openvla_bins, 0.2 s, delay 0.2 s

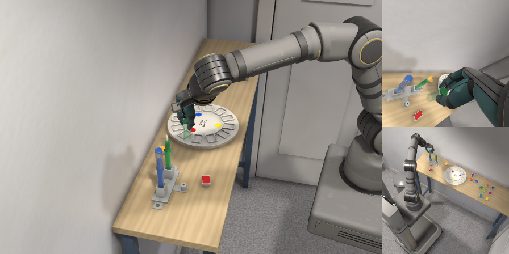R -9 -10 1014, 1 79 61, -40 -56 73, 13, tips 13 27 104, 20 53 105, 5 52 105. Base. Camera 837, -1 -79 -61

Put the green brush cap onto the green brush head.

121 131 136 128 127 127 0 128 128 128 128 128 128 128 128 128 128 128 128
